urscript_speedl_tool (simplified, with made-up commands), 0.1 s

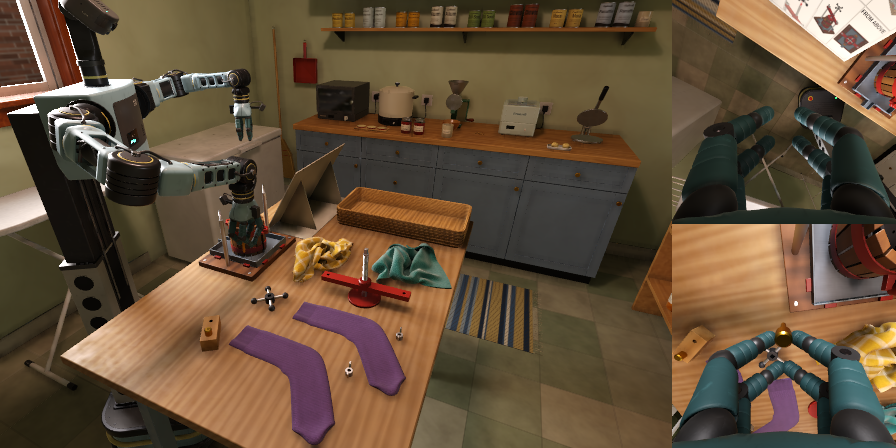R -263 560 958, -2 100 0, 52 1 85, 12, tips 18 -15 130, 19 14 131, -19 5 128, -19 -6 128. L -370 396 1520, 0 100 0, 11 0 -99, 20, tips 18 18 131, 19 -18 131, -19 -18 131, -19 18 131. Base. Camera 725, 0 47 88, 100 0 0

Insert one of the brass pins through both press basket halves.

right: speedl(in_tool([0.084, 0.217, -0.020, 0.00, 0.03, 0.19]), a=5)
right: rq_move(255)
right: set_thumb([0.000, 0.000, 0.000])
right: set_index([0.000, 0.000, 0.000])
right: set_middle([0.000, 0.000, 0.000])
right: set_ring([0.000, 0.000, 0.000])
left: speedl(in_tool([0.000, 0.000, 0.000, 0.00, 0.00, 0.00]), a=5)
left: rq_move(208)
left: set_thumb([0.000, 0.000, 0.000])
left: set_index([0.000, 0.000, 0.000])
left: set_middle([0.000, 0.000, 0.000])
left: set_ring([0.000, 0.000, 0.000])
set_base([0.000, 0.000, 0.00])
